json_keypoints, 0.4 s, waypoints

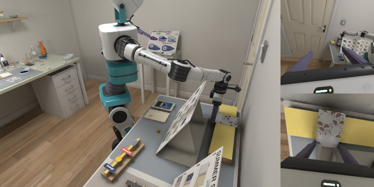R 502 -433 50, -3 2 -100, -69 -73 1, 96. L 314 314 416, 55 -76 -36, -66 -65 37, 128. Base. Camera -113 -1149 704, 20 85 -49, 96 -26 -6
{"right": {"points": [506.2, -435.1, 169.6, 542.2, -390.3, 49.3, 462.4, -474.7, 50.1]}, "left": {"points": [248.3, 405.4, 458.9, 264.8, 266.2, 443.7, 362.9, 362.5, 388.8]}, "base": [0.0, 0.0, 0.000]}

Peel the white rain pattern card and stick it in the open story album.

{"right": {"points": [512.5, -427.2, 194.6, 548.3, -383.5, 74.8, 471.3, -464.9, 74.5]}, "left": {"points": [249.2, 404.8, 458.6, 265.6, 265.6, 443.4, 363.7, 361.9, 388.5]}, "base": [-0.1, 0.0, 0.000]}
